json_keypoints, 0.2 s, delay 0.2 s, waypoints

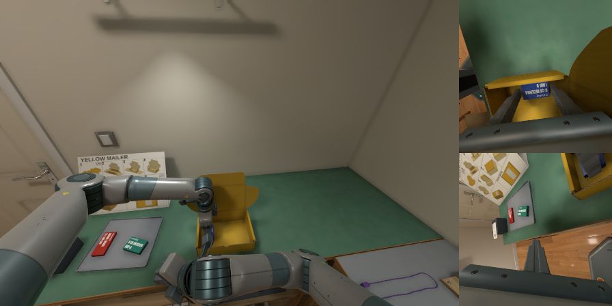R 350 205 121, 25 67 -69, -25 -65 -72, 0. L 552 83 29, 0 -1 -100, 99 10 0, 80. Base. Camera 146 -1 684, 85 -2 -52, -2 -100 0
{"right": {"points": [319.2, 124.0, 203.9, 352.3, 211.5, 128.0, 347.2, 198.6, 113.5]}, "left": {"points": [552.3, 83.3, 149.0, 601.9, 87.7, 28.9, 502.8, 77.7, 29.0]}, "base": [0.0, 0.0, 0.000]}

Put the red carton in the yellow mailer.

{"right": {"points": [318.4, 125.2, 205.1, 352.2, 211.4, 128.0, 347.1, 198.3, 113.8]}, "left": {"points": [524.3, 122.1, 244.4, 582.1, 128.6, 124.5, 467.0, 116.9, 124.3]}, "base": [0.0, 0.1, 0.000]}
